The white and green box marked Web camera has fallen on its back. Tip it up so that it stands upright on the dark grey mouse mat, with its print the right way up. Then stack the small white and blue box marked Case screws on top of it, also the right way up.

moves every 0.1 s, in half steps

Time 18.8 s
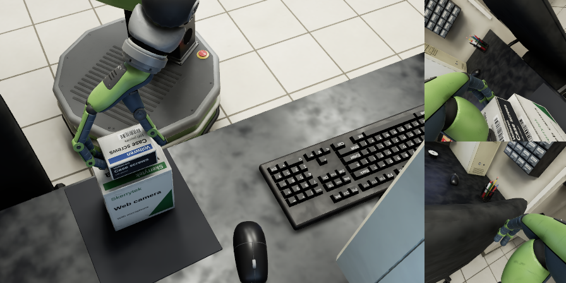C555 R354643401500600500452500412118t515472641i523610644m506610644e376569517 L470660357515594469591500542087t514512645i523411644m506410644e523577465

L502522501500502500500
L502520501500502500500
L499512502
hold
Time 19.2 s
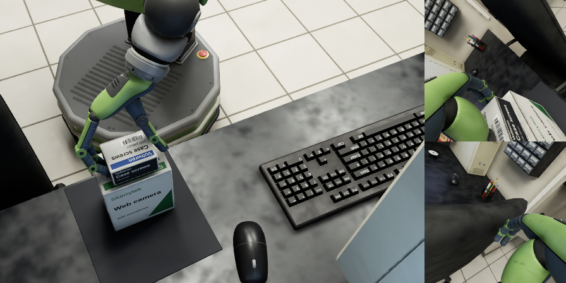C555 R354643401500600500452500412118t515472641i523610644m506610644e376569517 L470663357514594469591500542087t514512645i523411644m506410644e524579464

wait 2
Lt500493502i500508500m500504499
L501498503t500498501i500503500m500501500
L501496503t500500501i500499500m500499500
Lt500500498i500498500m500498500
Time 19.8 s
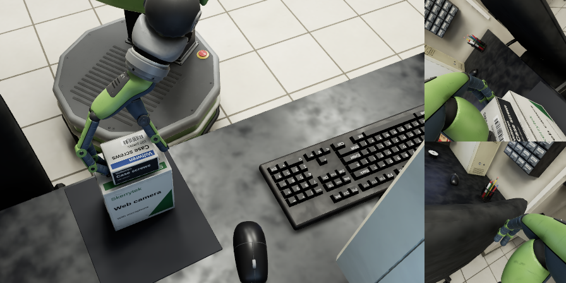C555 R354643401500600500452500412118t515472641i523610644m506610644e376569517 L470664357514594469591500541088t514513646i523409644m506409644e525579464

L501494504t500501498i500498500m500498500
L501492504t500502498i500498500m500497500
L500484506t500504500i500494500m500493500
L500470506t501511498i500486500m500486500
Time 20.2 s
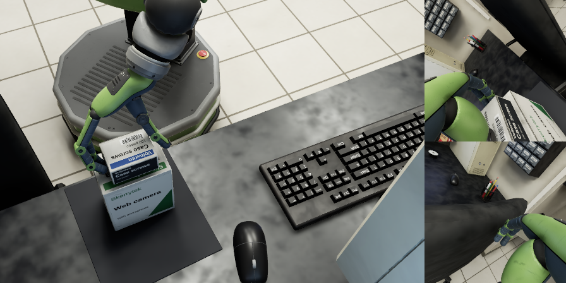C555 R354643401500600500452500412118t515472641i523610644m506610644e376569517 L470662358514594469591500541098t514517644i523404644m506403644e525579464

L499452508t501514497i500484500m500486500
L499436510t501507498i500491500m500492500
L499420516t500501500i500498500
L500414525
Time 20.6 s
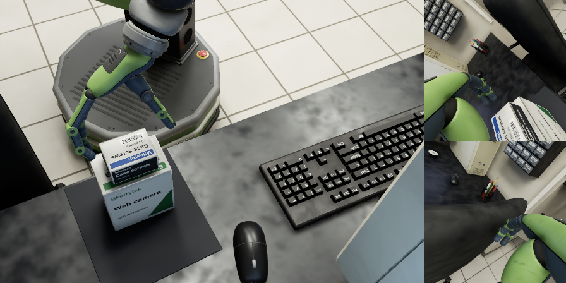C555 R354643401500600500452500412118t515472641i523610644m506610644e376569517 L470651359514594469591500541118t515526641i523392644m506392644e523575468

L502426545i500501500
L504448563
L505468567
L503480558
